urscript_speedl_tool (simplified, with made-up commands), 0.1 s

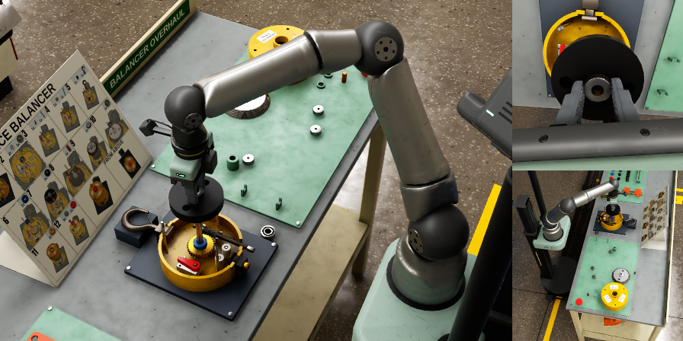R -133 1106 953, 0 100 1, 30 -1 95, 31. Camera 2236, -1 74 67, 100 1 0

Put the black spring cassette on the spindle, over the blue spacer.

speedl(in_tool([-0.008, -0.044, 0.064, 0.00, 0.00, 0.00]), a=5)
rq_move(208)
